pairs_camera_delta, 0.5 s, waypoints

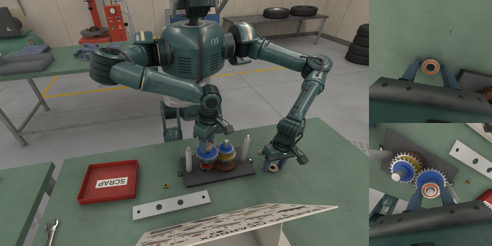R 83 84 698, 3 78 63, -61 51 -60, 40. L 357 180 765, 2 78 62, -98 15 -15, 55. Base. Camera 1443, -3 -78 -62

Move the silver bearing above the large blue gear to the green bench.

R: position x=-1 y=-12 z=-10 rotation rx=+1.1 ry=+38.1 rz=+30.8 grip=-39 | L: position x=+0 y=+0 z=+0 rotation rx=+0.0 ry=+0.0 rz=+0.2 | base forward=+0 left=+0 turn_left=+0.0
